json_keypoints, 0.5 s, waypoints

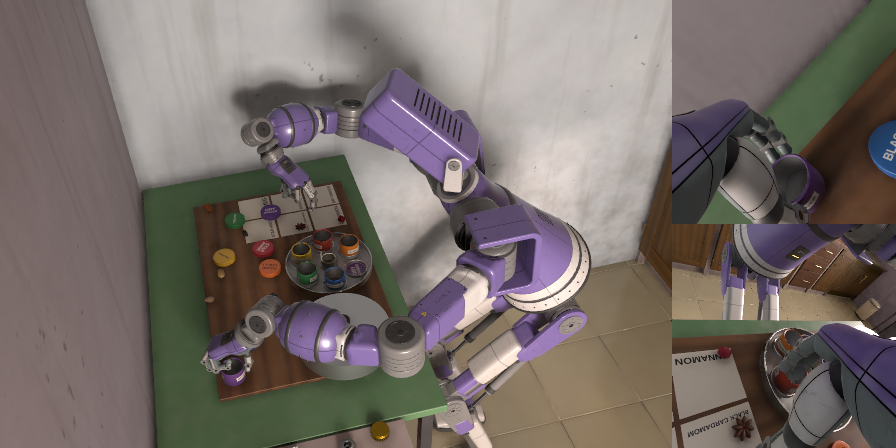R 455 -281 116, 0 0 -100, -71 71 0, 78, tips 15 0 125, 24 94 126, 6 93 126, -10 40 66. L 683 193 52, 0 0 -100, -97 26 0, 55, tips 15 -12 125, 24 -81 126, 7 -82 126, -10 -41 66. Base. Camera 572 1262 1396, -10 -74 -67, -98 18 -5
{"right": {"points": [454.4, -281.2, 236.2, 489.4, -316.2, 116.3, 420.1, -246.5, 116.0], "thumb": [15.2, 0.1, 124.7], "index": [24.3, 93.6, 125.6], "middle": [6.0, 93.1, 125.7], "ring": [-9.8, 40.0, 66.0]}, "left": {"points": [682.7, 192.6, 171.5, 646.7, 202.3, 51.5, 718.7, 183.1, 51.5], "thumb": [15.3, -11.8, 124.6], "index": [24.0, -80.9, 125.6], "middle": [6.6, -81.8, 125.9], "ring": [-10.2, -40.6, 65.6]}, "base": [0.0, 0.0, 0.000]}

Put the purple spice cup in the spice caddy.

{"right": {"points": [454.3, -281.3, 236.4, 489.5, -316.4, 116.5, 419.8, -246.4, 116.3], "thumb": [15.2, 0.2, 124.7], "index": [24.2, 93.8, 125.6], "middle": [6.0, 93.3, 125.7], "ring": [-9.8, 40.0, 66.1]}, "left": {"points": [682.6, 192.6, 165.5, 657.9, 199.3, 45.5, 707.5, 186.1, 45.5], "thumb": [16.0, -27.3, 122.9], "index": [23.1, -70.2, 124.9], "middle": [5.6, -70.7, 124.4], "ring": [-10.2, -40.6, 62.6]}, "base": [-0.1, -0.1, 0.000]}
